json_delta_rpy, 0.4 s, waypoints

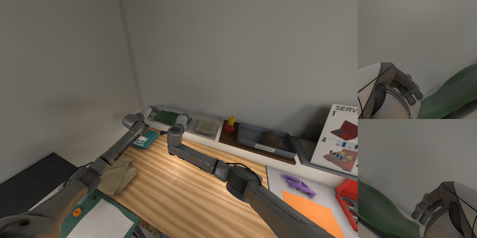R 788 79 367, 65 -10 -76, 75 -11 65, 45, tips 14 20 134, 25 81 136, 7 82 135, -11 82 132. L 854 287 366, 63 -19 -76, -72 21 -65, 45, tips 14 -20 134, 25 -81 135, 6 -81 135, -11 -82 132. Base. Head 8 35. Camera 145 15 860, 81 11 -58, 14 -99 0

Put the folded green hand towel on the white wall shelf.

{"right": {"position": {"x": -8.9, "y": 3.3, "z": -0.3}, "rotation": {"roll": 0.0, "pitch": 0.1, "yaw": 0.0}, "grip": 0.44, "thumb": {"thumb_x": 0.4, "thumb_y": -0.7, "thumb_z": -0.2}, "index": {"index_x": 0.0, "index_y": -0.1, "index_z": 0.0}, "middle": {"middle_x": 0.3, "middle_y": 0.7, "middle_z": 0.5}, "ring": {"ring_x": 0.0, "ring_y": 0.1, "ring_z": 0.0}}, "left": {"position": {"x": -8.6, "y": 2.5, "z": -0.1}, "thumb": {"thumb_x": -0.3, "thumb_y": -0.1, "thumb_z": 0.0}, "index": {"index_x": 0.0, "index_y": 0.1, "index_z": 0.0}, "middle": {"middle_x": 0.1, "middle_y": -0.5, "middle_z": 0.1}, "ring": {"ring_x": 0.0, "ring_y": -0.1, "ring_z": 0.0}}, "head": {"pan": -0.1, "tilt": 0.1}}
